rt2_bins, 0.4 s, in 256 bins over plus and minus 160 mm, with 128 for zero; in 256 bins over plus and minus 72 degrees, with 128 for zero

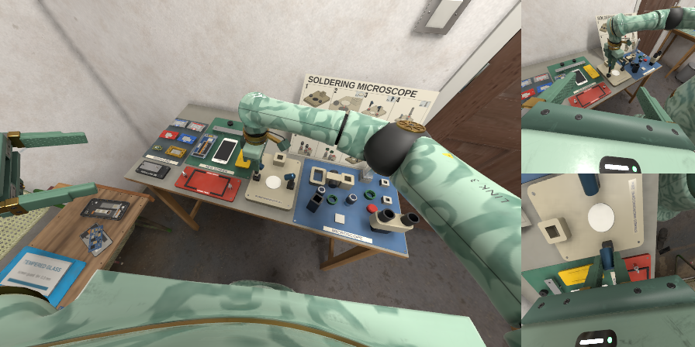R 500 55 869, -1 -1 -100, -98 18 1, 20. L 301 331 1097, 60 -70 -38, -78 -62 -10, 110. Base. Camera 150 8 1329, 56 6 -82, 11 -99 0

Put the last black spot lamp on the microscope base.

0 129 128 121 128 127 128 255 128 128 128 128 128 128 0 128 128 128
